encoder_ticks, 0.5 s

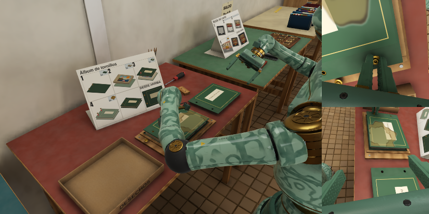R joints 30 55 -7 114 -102 92 -97, 454 -233 1029, 20 81 -55, 93 2 37, 110. L joints 74 35 -71 89 108 -115 148, 533 198 876, 0 0 -100, -87 49 0, 10. Torso joints 299. Base. Camera 61 764 1554, 55 -61 -57, -75 -66 -3
2389,2673,1973,3348,889,3093,940,110,2895,2450,1239,3061,3278,742,3735,10,299,0,0,2048

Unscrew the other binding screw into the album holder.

2388,2673,1973,3348,889,3093,940,110,2897,2450,1238,3060,3286,739,3736,25,300,0,0,2048
